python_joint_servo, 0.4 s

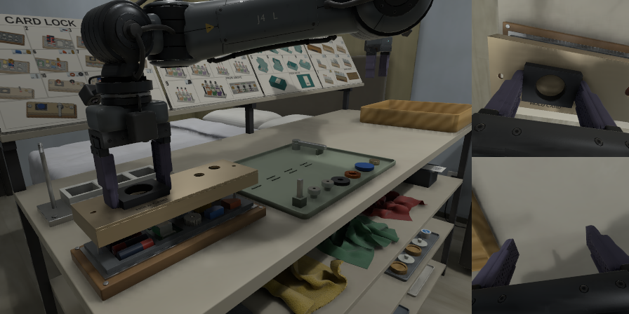R joints 76 60 -99 102 -71 -11 131, 428 -346 222, 0 0 -100, 0 100 0, 94. L joints 15 12 40 71 50 -89 88, 354 603 103, 0 0 -100, 0 -100 0, 70. Torso joints 615. Base. Camera -42 778 271, 70 -65 -29, -69 -73 -3
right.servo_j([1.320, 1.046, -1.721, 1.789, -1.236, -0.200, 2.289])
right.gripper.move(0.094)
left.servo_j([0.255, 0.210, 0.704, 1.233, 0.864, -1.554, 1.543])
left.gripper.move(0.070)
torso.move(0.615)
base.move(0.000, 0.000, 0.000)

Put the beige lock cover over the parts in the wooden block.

right.servo_j([1.320, 1.045, -1.721, 1.788, -1.235, -0.200, 2.290])
left.servo_j([0.296, 0.182, 0.787, 1.173, 0.820, -1.474, 1.526])
left.gripper.move(0.060)
